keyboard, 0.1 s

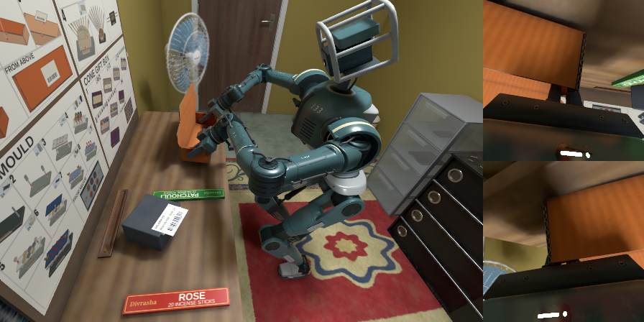R -124 607 1016, -71 71 -1, -2 -3 -100, 9. L -130 583 717, -70 71 0, -1 -1 -100, 10. Base. Camera 634, 7 64 77, 99 -11 0

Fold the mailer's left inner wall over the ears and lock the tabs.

R> a2 r1 s14 q1 x9 L> d3 s14 q1 x3
